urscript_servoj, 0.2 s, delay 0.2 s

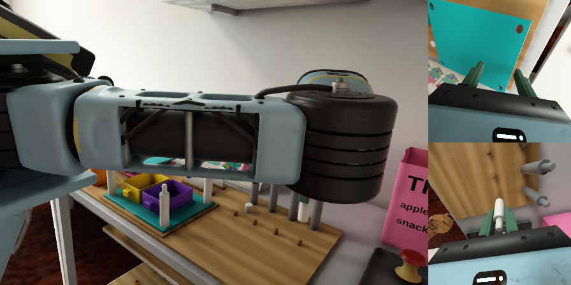R joints 120 67 -92 93 -89 90 -62, 512 -439 137, 1 0 -100, 100 -3 1, 21. L joints 107 57 -84 81 104 -78 20, 562 342 85, 0 -35 -94, 2 94 -35, 66. Torso joints 404. Base. Camera -61 -621 417, 76 58 -29, 62 -78 5
servoj([2.0946, 1.1708, -1.6110, 1.6274, -1.5576, 1.5704, -1.0869]) # right
rq_move(206) # right
servoj([1.8639, 0.9867, -1.4685, 1.4102, 1.8122, -1.3681, 0.3531]) # left
rq_move(102) # left
set_torso([0.404])
set_base([0.000, 0.000, 0.0000])

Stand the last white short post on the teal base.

servoj([2.2058, 1.0626, -1.5417, 1.6882, -1.4679, 1.7286, -0.9088]) # right
rq_move(227) # right
servoj([1.8676, 0.9877, -1.4670, 1.4112, 1.8126, -1.3711, 0.3540]) # left
set_torso([0.402])
set_base([0.000, 0.000, 0.0002])
